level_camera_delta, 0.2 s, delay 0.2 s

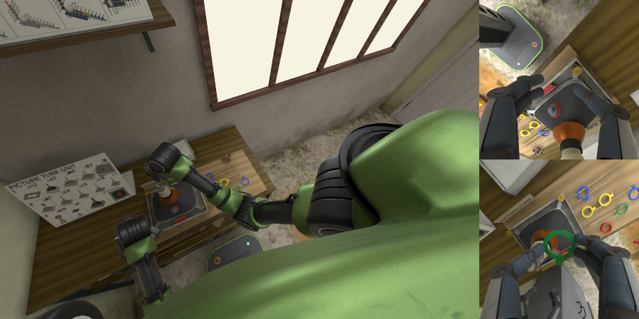R -300 638 299, 1 99 15, 100 0 -2, 42, tips 0 -30 145, 12 30 146, -12 28 146. L -380 747 99, 0 100 0, -92 0 40, 46, tips 0 31 145, 12 -31 147, -12 -31 146. Base. Camera 1730, 0 85 52, 100 0 0

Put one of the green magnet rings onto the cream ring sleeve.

R446478465502482501486t500510497i500491498m500491498 L500500500500500500501t500500500i500500500m500499500 B500500500
